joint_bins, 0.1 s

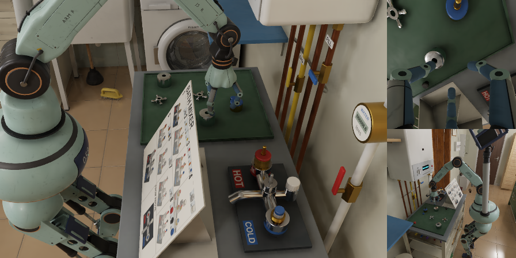R joints -13 33 98 -3 42 79, 485 115 106, -1 -1 -100, 45 -89 0, 71, tips 0 -43 146, 38 22 146, -37 22 146. Torso joints 269. Base. Camera 349 -807 827, 4 75 -66, 100 -6 0

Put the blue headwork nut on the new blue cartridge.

123 136 113 128 134 100 127 128 128 128 128 128 128 128 128 128 128 128 128 128
